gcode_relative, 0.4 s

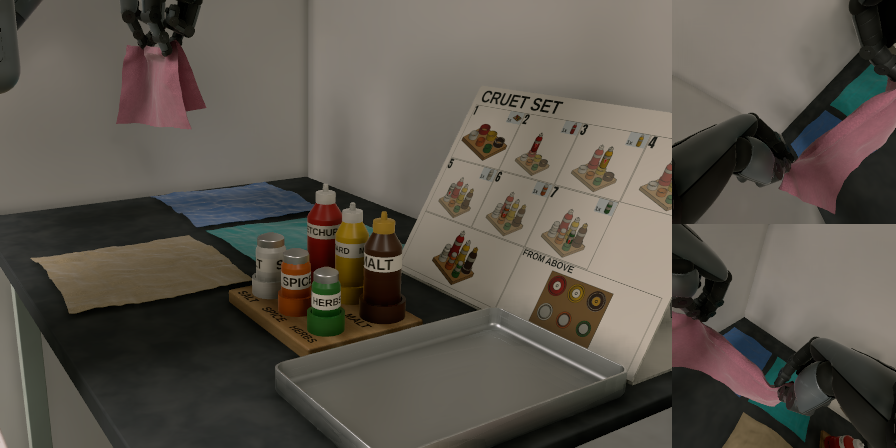R 473 -32 314, 3 14 -99, 91 -42 -3, 0, tips 14 44 121, 24 53 123, 6 45 63, -14 43 56. L 580 119 312, 8 12 -99, -85 52 0, 0, tips 17 -49 120, 24 -55 125, 6 -48 121, -14 -43 56. Base. Camera -455 -861 390, 83 48 -28, 50 -87 1

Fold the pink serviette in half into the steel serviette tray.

T1 G91 G1 X0.0 Y0.0 Z0.0 A0.0 B0.0 C0.0 S0.3
M100 (base) 0.0 0.0 -1.2
